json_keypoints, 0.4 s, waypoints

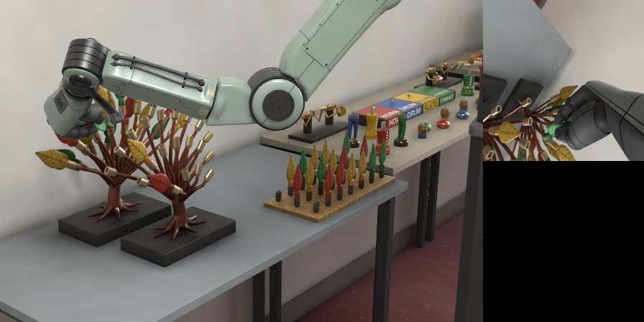R 683 178 318, 17 -91 -38, 78 36 -51, 0, tips 20 46 148, 31 65 150, 8 64 150, -13 52 68. Camera -335 1429 780, 45 -83 -33, -88 -47 -1
{"arm": {"points": [662.7, 287.6, 363.9, 675.2, 174.9, 323.4, 690.8, 182.0, 313.2], "thumb": [19.8, 45.8, 148.2], "index": [30.9, 65.0, 149.6], "middle": [8.0, 64.0, 150.0], "ring": [-13.4, 52.2, 67.6]}}

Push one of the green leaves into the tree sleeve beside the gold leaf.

{"arm": {"points": [657.7, 333.3, 340.2, 652.5, 222.0, 294.5, 671.6, 225.8, 287.7], "thumb": [20.7, 55.5, 145.3], "index": [29.2, 60.1, 147.7], "middle": [7.2, 58.1, 147.0], "ring": [-13.3, 52.3, 67.6]}}
